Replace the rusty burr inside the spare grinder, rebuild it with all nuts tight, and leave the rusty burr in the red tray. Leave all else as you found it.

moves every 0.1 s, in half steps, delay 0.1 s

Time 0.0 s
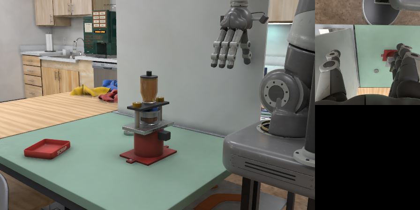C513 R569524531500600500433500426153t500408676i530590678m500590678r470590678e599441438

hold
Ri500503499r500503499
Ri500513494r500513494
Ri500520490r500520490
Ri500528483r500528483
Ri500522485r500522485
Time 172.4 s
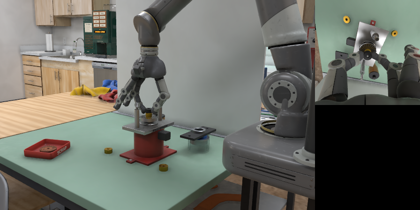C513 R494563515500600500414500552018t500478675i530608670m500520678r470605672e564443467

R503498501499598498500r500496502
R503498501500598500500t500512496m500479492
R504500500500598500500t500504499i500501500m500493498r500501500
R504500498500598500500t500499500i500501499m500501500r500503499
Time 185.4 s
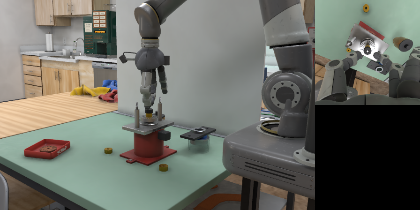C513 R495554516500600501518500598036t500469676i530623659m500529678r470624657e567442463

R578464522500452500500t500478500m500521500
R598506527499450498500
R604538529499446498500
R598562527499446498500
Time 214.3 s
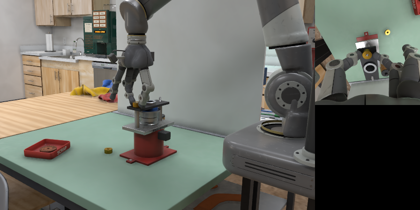C513 R484554504500600500432500574033t500471676i530607670m500526678r470608669e563443461

R501496502500404500500i500514489r500511492
R500494500500404500500i500511492r500508493
R500492500500404500500i500507495r500505496
R502496499499404498500
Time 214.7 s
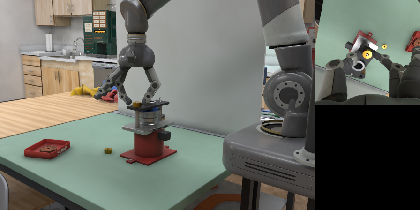C513 R484553504499600500400499508034t500471676i530623658m500527678r470622659e564442461

R500498500499406498500i500501499
R500500500500406500500
R500500500500404500500e498500496
R500500500500404500500
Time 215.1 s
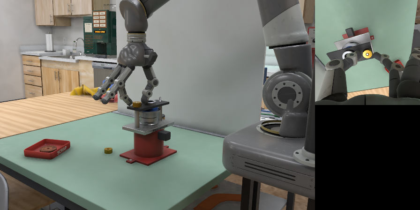C513 R485552504500600500421500439034t500471676i530623658m500527678r470625657e564442462

R500502500500404500500
R501502502500404500500t500502500m500499500
R501502502500404500500t500505500m500495500
R500506500500404500500
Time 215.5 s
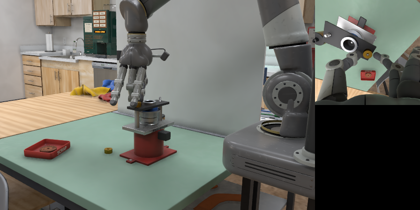C513 R485553504500600500483500401033t500471676i530623659m500527678r470625657e564442462

R500508500500420500500t500505500m500495500
R500506500500458500500t500502499m500497499
Rt500509497i500499500m500486495r500498502
R500500500t500516494i500496504m500476490r500494505
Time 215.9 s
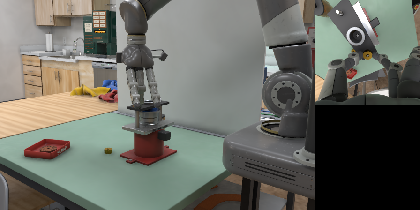C513 R484554504500600500529500404024t500476676i530623659m500523678r470625657e563443463

Rt500521492i500493506m500469486r500491508
Ri500493506r500492507
R500498500501516502500t500519492i500492506m500471487r500492506
R500498500501554502500t500517493i500493505m500473488r500492506
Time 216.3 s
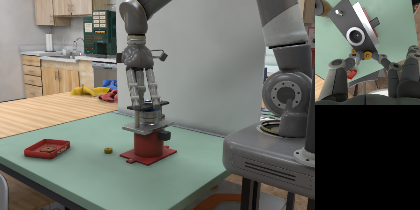C513 R484554504500600500527500404020t500478675i530614666m500521677r470616664e563443463

R500498500500584500500i500495504m500474489r500494504
R500498500500596500500t500516494m500475490
R500498500500598500500
R500498500500596500500t500515494r500497502
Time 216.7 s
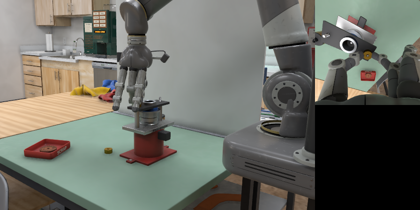C513 R485554504500600500465500406020t500478675i530608671m500521677r470608670e564443462

R500498500500596500500m500476490r500495503
R500498500500596500500
R500498500500598500500t500514495m500477491r500498501
R498498501500598500500r500498501
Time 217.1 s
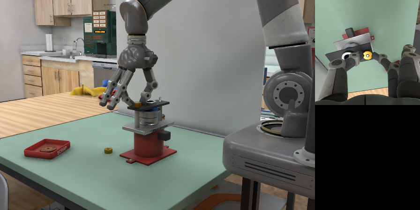C513 R485554504500600500411500455020t500478675i530606672m500521677r470604673e563443462

R498498501500596500500
R500498500500596500500
R501498502500596500500t500514495m500479492r500498501
R501498502500598500500t500513495m500480492
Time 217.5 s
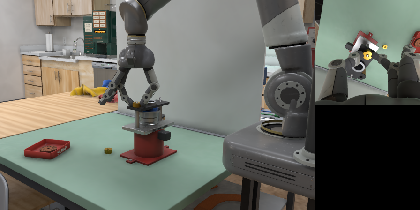C513 R485554504500600500404500527020t500477675i530606672m500521677r470603673e563443461

R500498500501598502500r500498501
R501498502501596502500t500512496m500482494r500498501
R501498502500596500500m500482493
R501498502500598500500t500506498i500501499m500491497r500499500
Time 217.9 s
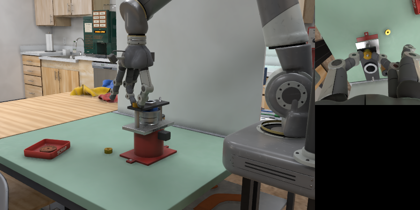C513 R485554504500600500448500585020t500477676i530606672m500521678r470600674e563443460

R500498500500598500500t500501500i500501500m500500499r500501500
R501498502500586500500t500499500i500501500m500501500
R501498502500546500500t500497500m500502500
R500498500500500500500t500497499m500504500
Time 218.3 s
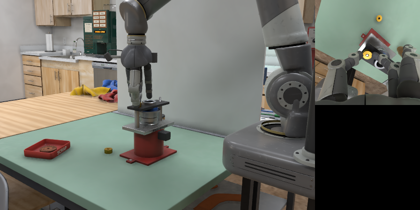C513 R485554504500600500512500599024t500475676i530606672m500522678r470602674e562443460

R500500500500454500500t500497499m500504500
R500500500500418500500
R500500500500404500500t500498500i500507495r500507495
R500500500500404500500m500501500r500514491
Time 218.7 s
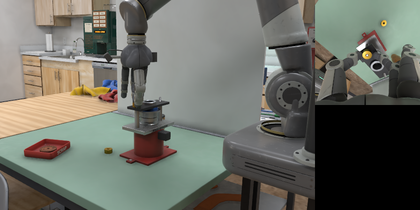C513 R484554504500600500470500596031t500472675i530605672m500526678r470601674e562443460

R499500498500404500500t500499500i500513490m500501500r500513491
R502500499500404500500i500511492r500512491
R502498499500404500500
R500496500500404500500t500499500r500507494
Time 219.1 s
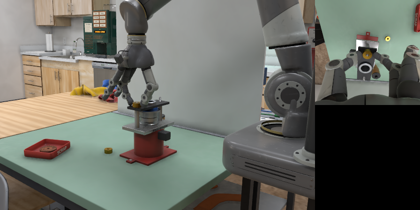C513 R485554504500600500414500551033t500471675i530614666m500527678r470613667e563442461

R498492501500404500500i500505496
R501494502500404500500i500505495r500506495
R503498501499406498500i500505495
R500500500499406498500i500505496
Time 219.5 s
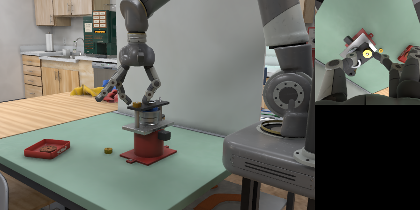C513 R485552504500600500402500479033t500470676i530619662m500527678r470615665e564442461

R498500501500404500500i500506495e496500497
R500500500500404500500r500505496
R502500499500404500500i500504496
R501500502500404500500r500505496
